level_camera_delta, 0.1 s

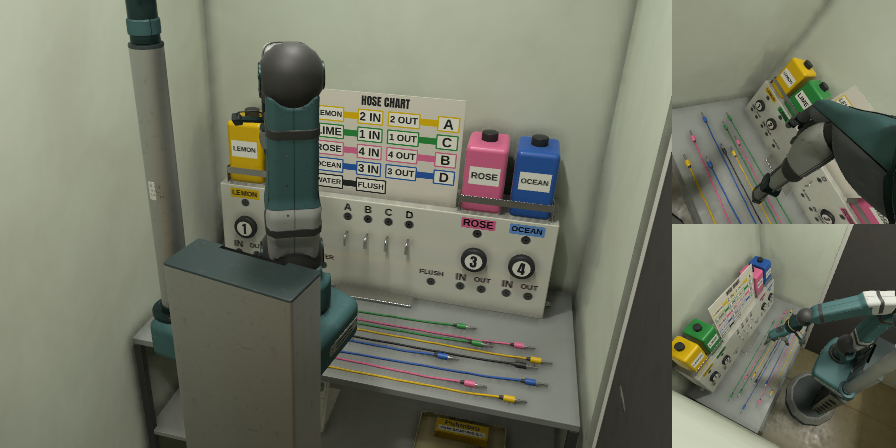R -146 552 1393, -1 100 0, -14 0 99, 72, tips 15 -12 123, 16 104 124, 5 46 86. Base. Camera 1072, 0 45 89, 100 -1 0

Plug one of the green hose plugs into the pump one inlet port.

R500500500500500500499t500500500i499501500m501498491
